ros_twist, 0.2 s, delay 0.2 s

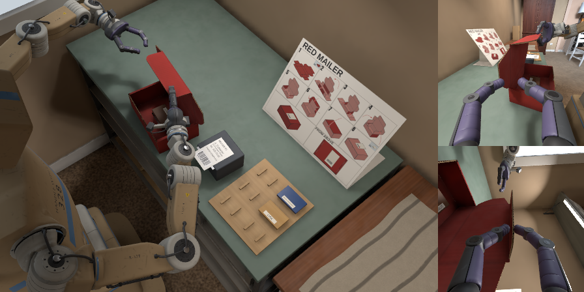R 529 98 990, 39 92 -2, 8 -2 100, 5, tips 0 -10 145, 0 11 145. L 557 378 938, 33 -93 -17, -94 -34 0, 23, tips 0 21 146, 0 -19 146. Base. Camera 204 -676 1985, 29 45 -84, 84 -55 0

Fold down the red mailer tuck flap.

right_twist: {linear: {x: 0.000, y: 0.000, z: 0.000}, angular: {x: 0.00, y: 0.00, z: 0.00}}
right_gripper: {position: 0.023}
right_thumb: {thumb_x: 0.000, thumb_y: 0.000, thumb_z: 0.000}
right_index: {index_x: 0.000, index_y: -0.017, index_z: 0.000}
left_twist: {linear: {x: 0.000, y: 0.000, z: 0.000}, angular: {x: 0.00, y: 0.00, z: 0.00}}
left_gripper: {position: 0.024}
left_thumb: {thumb_x: 0.000, thumb_y: 0.000, thumb_z: 0.000}
left_index: {index_x: 0.000, index_y: 0.000, index_z: 0.000}
cmd_vel: {linear: {x: 0.000, y: 0.000}, angular: {z: 0.00}}
